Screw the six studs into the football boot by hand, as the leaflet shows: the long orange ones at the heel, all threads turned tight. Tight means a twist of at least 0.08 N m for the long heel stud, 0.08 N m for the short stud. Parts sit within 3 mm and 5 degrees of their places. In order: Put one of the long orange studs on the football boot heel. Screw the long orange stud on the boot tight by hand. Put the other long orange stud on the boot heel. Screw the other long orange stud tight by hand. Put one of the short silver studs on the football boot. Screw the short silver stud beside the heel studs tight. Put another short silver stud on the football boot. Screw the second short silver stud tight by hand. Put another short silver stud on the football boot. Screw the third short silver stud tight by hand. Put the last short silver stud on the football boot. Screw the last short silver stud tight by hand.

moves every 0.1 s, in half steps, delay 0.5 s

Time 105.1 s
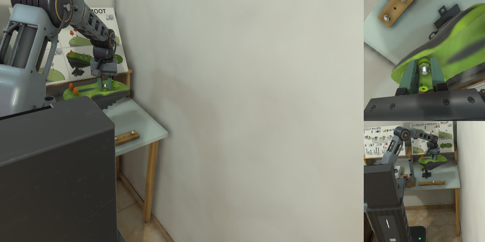C534 R442623472501600499401501488024e430533399

R500500500499388502500
R500500500498386501500
R500500500498386499500
R500500500500384500500
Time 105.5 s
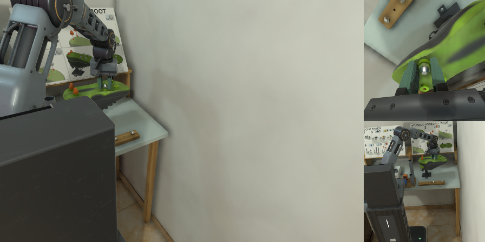C534 R442623472501600499403501477024e430533399

R500500500500384500500
R500500500499384502500
R500500500498384501500
R500498500498384499500
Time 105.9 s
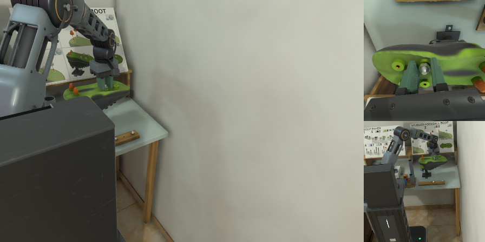C534 R442623472501600499441499419024e430533399

R500498500500384500500
R500500500500386500500
R500500500500386500500
R500500500498384499500
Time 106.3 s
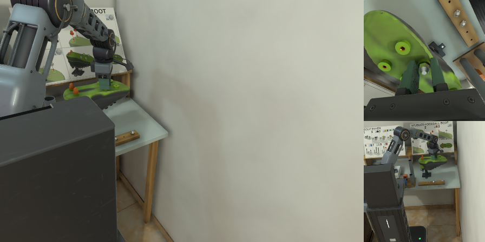C534 R442623472501600499530499405024e430533399

R500500500498384501500
R500500500498384501500
R500500500500384500500
R500500500500384500500
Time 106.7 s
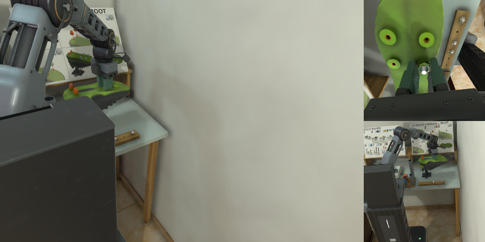C534 R442623472501600499586499449024e430533399

R500500500500384500500
R500500500500384500500
R500500500500386500500
R500500500498386499500
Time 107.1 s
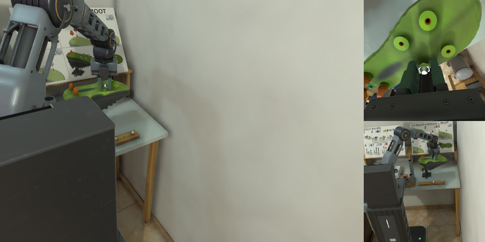C534 R442623472501600499592500539024e430533399

R500500500498384499500
R500500500500388500500
R500500500499406502500
R500500500500428500486
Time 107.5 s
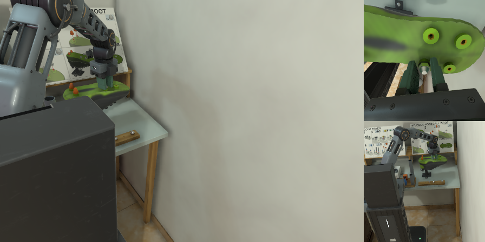C534 R442623472501600499543500590024e430533399

R500500500500458500500
R500498500500484500500
hold
R500500500
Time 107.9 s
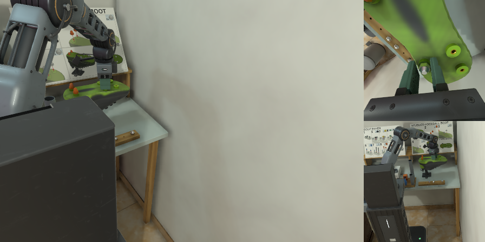C534 R442623472501600499464501593024e430533399

hold
hold
hold
R500500500500500500490
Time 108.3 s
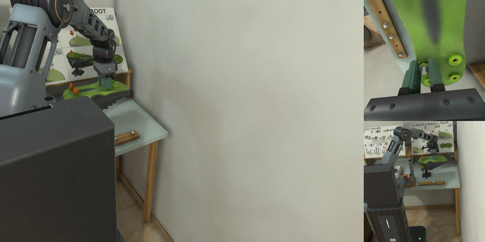C534 R442623472501600499442501581016e430533399

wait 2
R500500500500546500500
R500500500500592500500
R500500500500614500500
R500500500500616500500
R500500500501616498500
R500500500501616498500
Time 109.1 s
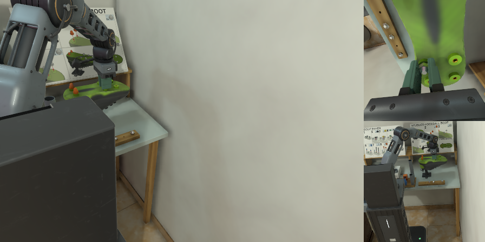C534 R442623472501600499442501581016e430533399

R500500500502616501500
R500500500502616501500
R500500500500616500500
R500500500500616500500
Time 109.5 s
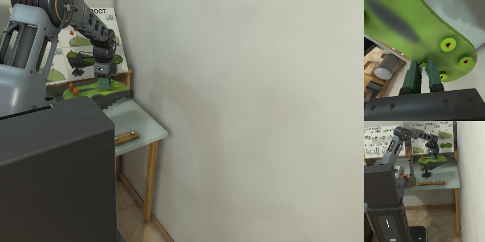C534 R442623472500600499521501598016e430533399

R500500500500616500500
R500500500501616498500
R500500500501616498500
R500502500502616499500
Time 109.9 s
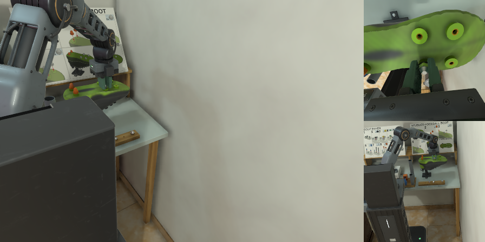C534 R442623472501600499581500559016e430533399

R500502500502616501500
R500502500502616501500
R500502500500616500500
R500500500500616500500
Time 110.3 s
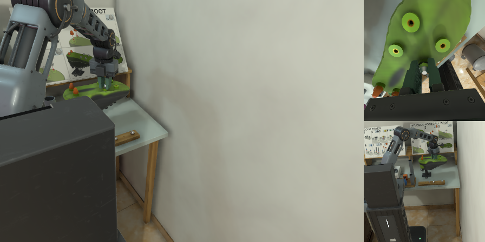C534 R442623472501600499595499469016e430533399

R500500500500616500500
R500502500502616499500
R500500500502616499500
R500500500500616500500
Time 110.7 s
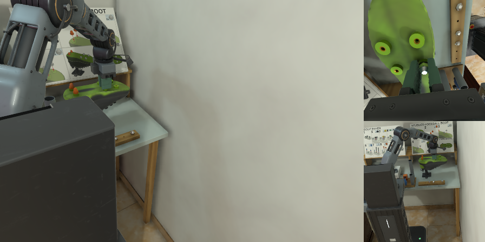C534 R442623472501600499541499409016e430533399

R500500500500616500500
R500500500500612500510
R500500500502596499509
R500500500501572498500
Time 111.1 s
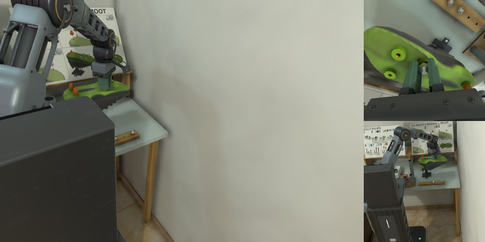C534 R442623472501600499460500408016e430533399

R500500500500540500500
hold
R500500500500500500500
R500500500500490500500
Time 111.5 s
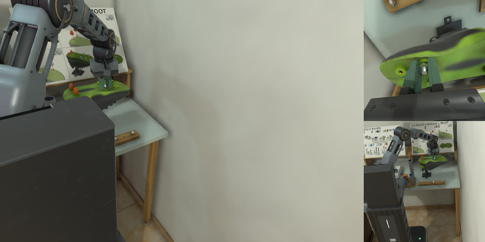C534 R442623472500600499410500457016e430533399

R500500500500452500500
R500500500500410500500
R500500500500388500500
R500500500500384500500
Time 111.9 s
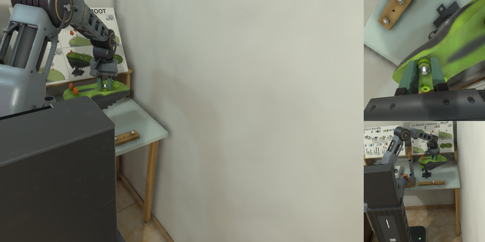C534 R442623472501600499400500490025e430533399

R500500500500384500500
R500500500498386499500
R500500500498386499500
R500500500498384501500
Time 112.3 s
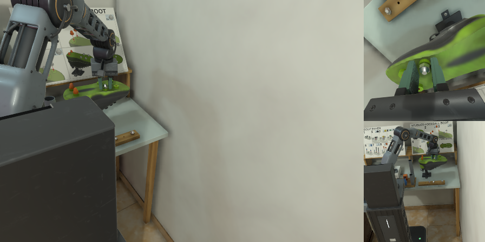C534 R442623472501600499414500450025e430533399

R500498500499384502500
R500500500500384500500
R500500500500384500500
R500500500498384499500
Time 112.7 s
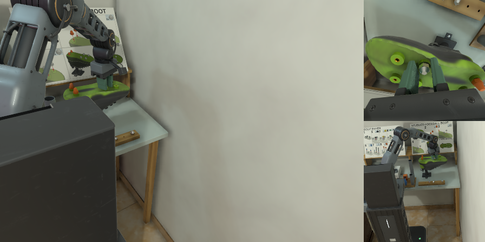C534 R442623472501600499479499402025e430533399

R500500500498384499500
R500500500500384500500
R500500500499386502500
R500498500498386501500
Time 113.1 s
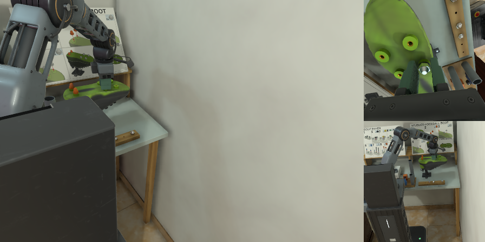C534 R442623472501600499549499413025e430533399

R500500500498384499500
R500500500500384500500
R500500500500384500500
R500500500500384500500
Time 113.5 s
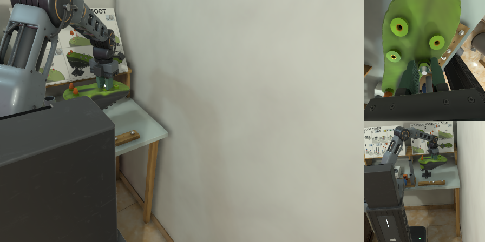C534 R442623472501600499598499478025e430533399

R500500500500384500500
R500500500498386499500
R500500500498386499500
R500500500500388500500
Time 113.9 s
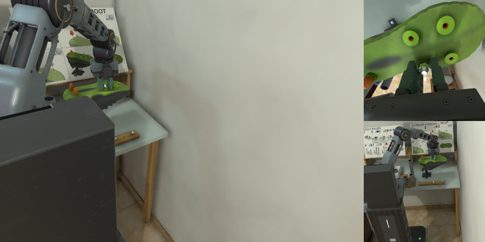C534 R442623472501600499576500565025e430533399

R500500500499404502500
R500498500500428500485
R500500500500460500500
R498500499500484500500
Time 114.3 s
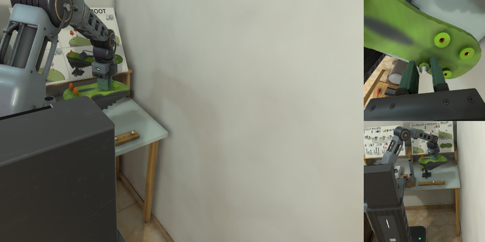C534 R442623472501600499513501599025e430533399

R500500500
hold
hold
hold
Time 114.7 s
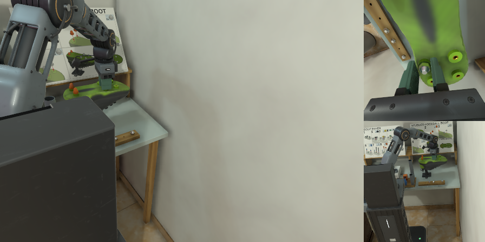C534 R442623472501600499444501583025e430533399

hold
R500500500500546500500
R500500500500594500500
R500500500500616500500
R500500500500614500500
R500500500501614498500
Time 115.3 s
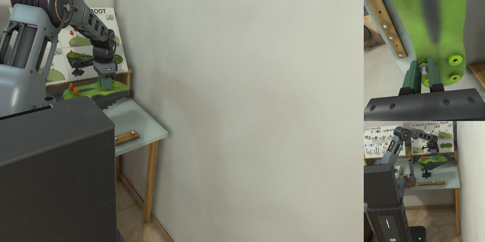C534 R442623472501600499442501581016e430533399

R500500500501616498500
R500500500502616501500
R500500500502616501500
R500500500500616500500
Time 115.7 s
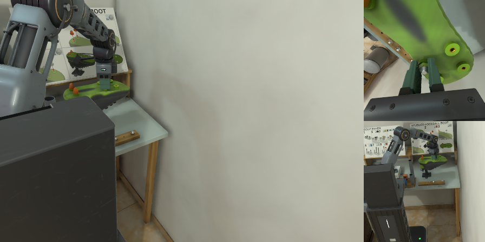C534 R442623472500600499501501600016e430533399

R500502500500616500500
R500502500501616498500
R500502500501616498500
R500502500502616501500
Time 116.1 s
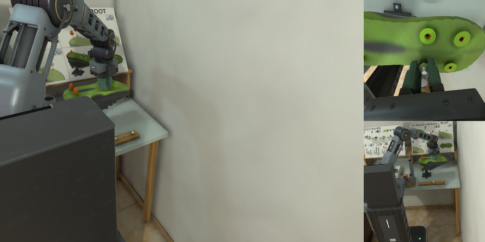C534 R442623472501600499574500567016e430533399

R500502500502616501500
R500502500500616500500
R500502500500616500500
R500502500501616498500
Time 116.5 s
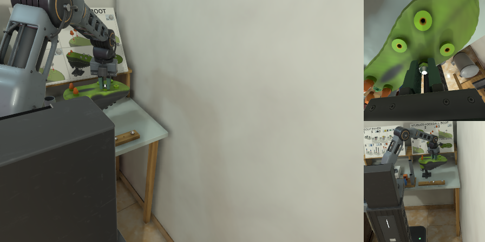C534 R442623472501600499600499500016e430533399

R500502500501616498500
R500502500500616500500
R500502500502616501500
R500502500502616499500
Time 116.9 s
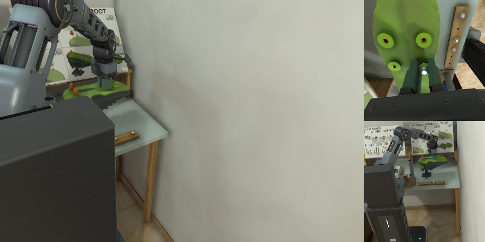C534 R442623472500600499559499419016e430533399

R500502500501616498500
R500502500500616500500
R500502500502612501510
R500500500502594501508
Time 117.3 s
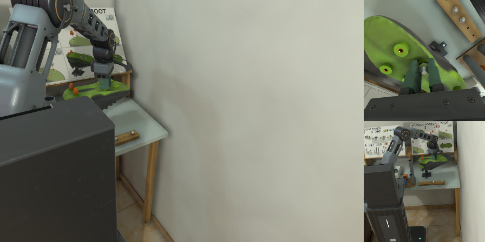C534 R442623472501600499480499402016e430533399

R500500500500572500500
R500500500500540500500
hold
R500500500
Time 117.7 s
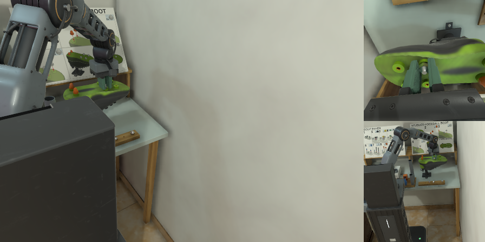C534 R442623472501600499414500449016e430533399

R500500500500490500500
R500500500500454500500
R500500500500416500500
R500500500500396500500
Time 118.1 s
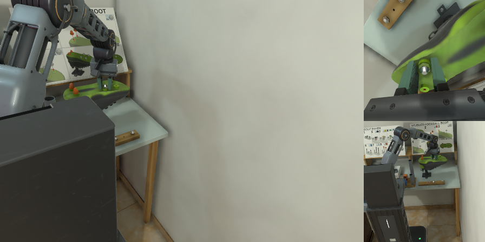C534 R442623472500600499401500490024e430533399

R500500500498392499500
R500500500498390499500
R500500500500390500500
R500498500500390500500
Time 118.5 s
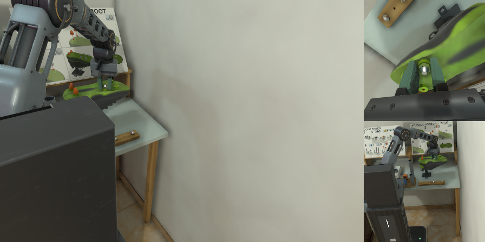C534 R442623472500600499405500469024e430533399

R500498500500390500500
R500500500498390501500
R500500500498390501500
R500500500500390500500
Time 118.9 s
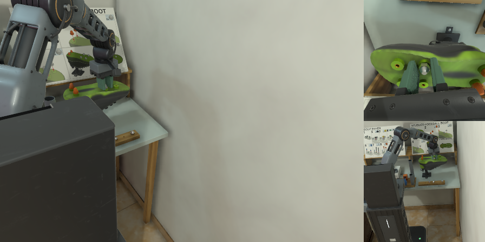C534 R442623472501600499454499411024e430533399

R500500500500392500500
R500500500500392500500
R500500500498390499500
R500500500498390499500
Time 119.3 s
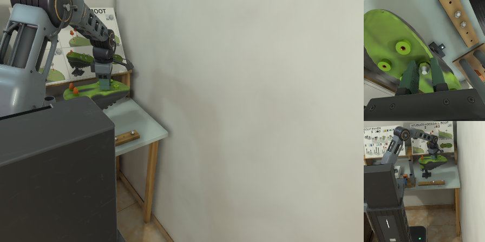C534 R442623472501600499531498405024e430533399

R500500500500390500500
R500500500499390502500
R500500500498390499500
R500500500498392499500
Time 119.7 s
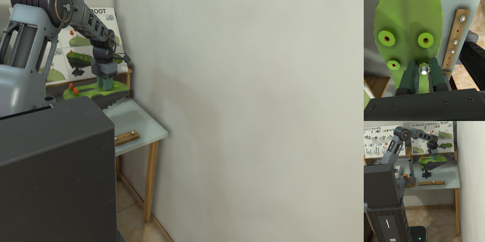C534 R442623472501600499589499455024e430533399

R500500500500394500500
R500500500499410502500
R500500500500430500486
R500500500500460500500
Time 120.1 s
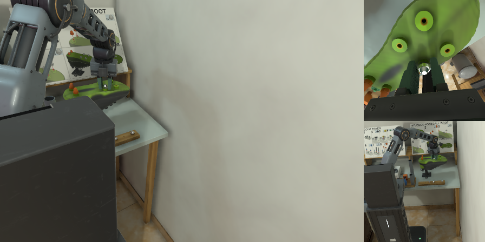C534 R442623472500600499595500532024e430533399

R500498500500484500500
hold
hold
hold
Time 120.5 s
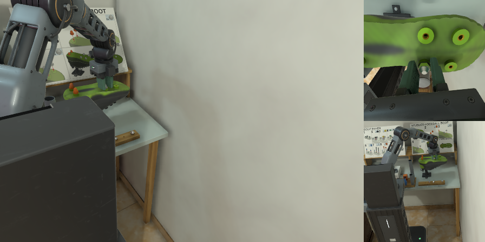C534 R442623472500600499552501585024e430533399

hold
hold
R500498500500500500490
hold
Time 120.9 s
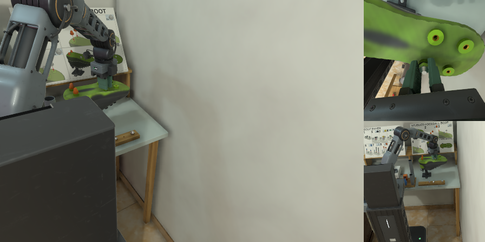C534 R442623472501600499541501591016e430533399

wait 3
R499498502500542500500
R499498502500586500500
R499498502501606498500
R499498502501608498500
R499498502502608501500
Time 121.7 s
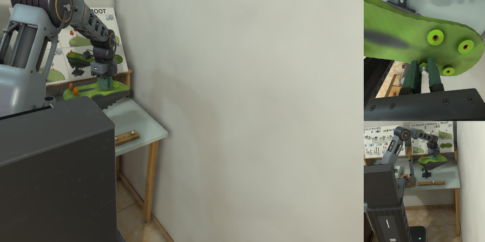C534 R442623472501600499541501591016e430533399

R499498502502608501500
R499498502502608499500
R499498502502608499500
R499498502502608499500
